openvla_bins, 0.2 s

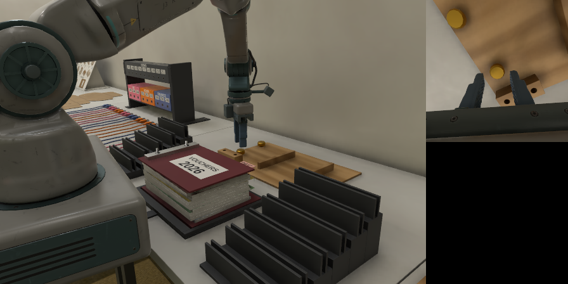R 83 -4 1010, 5 95 32, 22 30 -93, 38. Base. Camera 364, -5 -95 -31

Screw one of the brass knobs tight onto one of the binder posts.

128 133 130 126 128 128 88 128 128 128
